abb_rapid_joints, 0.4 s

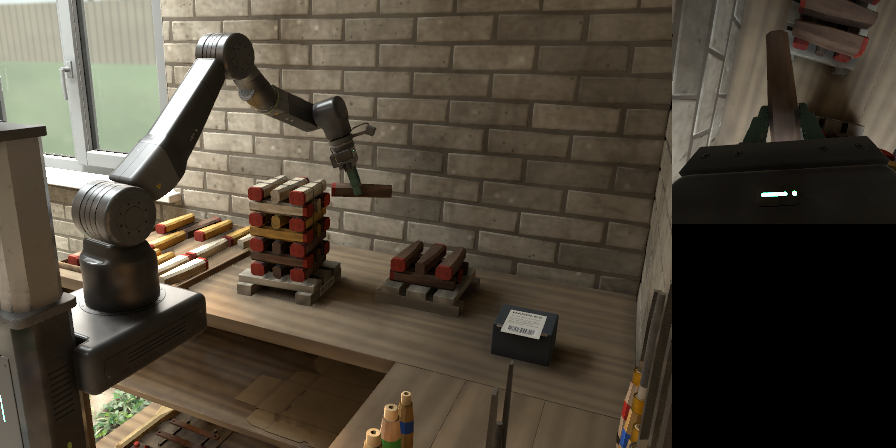R joints 6 54 55 -20 62 70, 731 -200 252, 13 -32 -94, -92 -38 0, 39. Torso joints 517. Base. Camera -689 -893 625, 84 45 -29, 48 -88 1
MoveAbsJ [6.0,54.2,55.2,-19.9,62.3,69.6], vmax, fine, tool0;
g_MoveTo 39.2;
Set_torso [517.3];
Set_base [0.0,0.0,0.0];

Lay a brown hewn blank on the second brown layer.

MoveAbsJ [13.6,61.7,45.8,-19.7,64.2,69.8], vmax, fine, tool0;
g_MoveTo 26.2;
Set_base [0.0,0.1,0.0];
